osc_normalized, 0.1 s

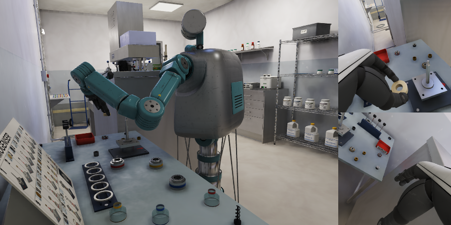R 332 -228 348, 0 0 -100, 70 71 0, 96, tips 15 -12 123, 21 106 124, 4 106 125. L 284 450 231, -18 -41 -89, -92 39 0, 15, tips 16 -26 124, 15 -67 125, 6 -44 64. Base. Camera -483 1093 393, 55 -82 -18, -83 -55 -3

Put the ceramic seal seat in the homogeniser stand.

[0.000, 0.000, 0.000, 0.000, 0.000, 0.000, -1.00, 0.000, 0.000, 0.000, 0.000, 0.000, 0.000, 0.000, 0.000, 0.000, 0.021, -0.156, -0.003, -0.004, -0.001, -0.036, 0.99, 0.000, 0.000, 0.000, 0.000, 0.000, 0.000, 0.000, 0.000, 0.000, 0.000, 0.000, 0.000]
